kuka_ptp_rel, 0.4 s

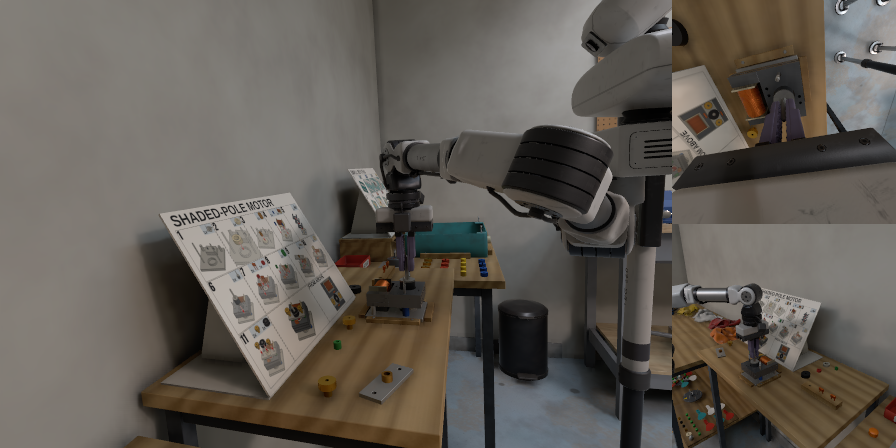R joints -73 107 71 128 65 94 -149, 587 26 104, 0 0 -100, -100 -1 0, 8. Torso joints 550. Base. Camera 470 806 304, 32 -94 -13, -95 -31 -7

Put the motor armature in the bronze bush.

PTP_REL {A1 0.05, A2 -1.51, A3 1.47, A4 1.18, A5 2.01, A6 -0.53, A7 -0.59}
GRIP(0.0)
